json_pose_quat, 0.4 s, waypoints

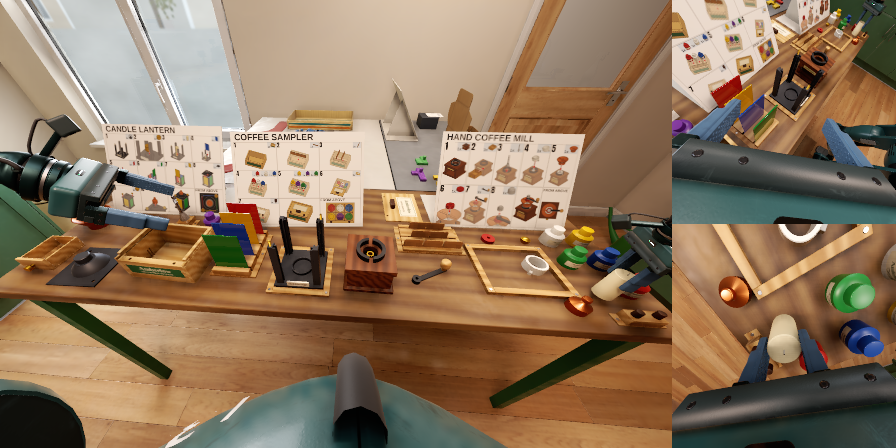R 466 -625 75, 0 0 -100, 97 -26 1, 39. L 427 347 260, 39 -72 -58, -87 -49 2, 110. Base. Camera 114 5 503, 76 5 -65, 7 -100 0
{"right": {"position": [0.466, -0.625, 0.075], "rotation": [0.003, 0.793, 0.610, 0.001], "gripper": 0.039}, "left": {"position": [0.427, 0.347, 0.260], "rotation": [0.239, 0.768, -0.446, 0.394], "gripper": 0.110}, "base": [0.000, 0.000, 0.000]}

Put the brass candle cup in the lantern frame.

{"right": {"position": [0.462, -0.611, 0.194], "rotation": [0.002, 0.790, 0.613, -0.002], "gripper": 0.000}, "left": {"position": [0.472, 0.394, 0.239], "rotation": [0.168, 0.893, -0.313, 0.277], "gripper": 0.064}}
